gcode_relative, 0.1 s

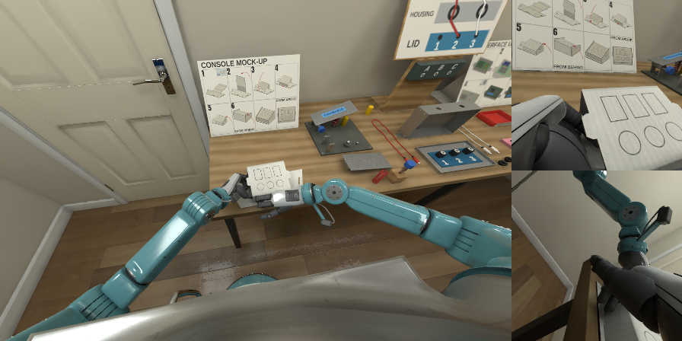R 376 -108 816, 30 32 -90, 7 93 35, 0, tips 64 96 80, 23 80 105, 6 84 110. L 436 -58 835, -2 -75 -66, -100 1 3, 16, tips 16 -25 124, 17 -70 124, 6 -44 73. Base. Head -10 54. Camera 132 -12 1373, 58 -10 -81, -17 -99 0

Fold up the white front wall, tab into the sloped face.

T2 G91 G1 X0.0 Y0.0 Z0.0 A0.0 B0.0 C0.0 S23.0
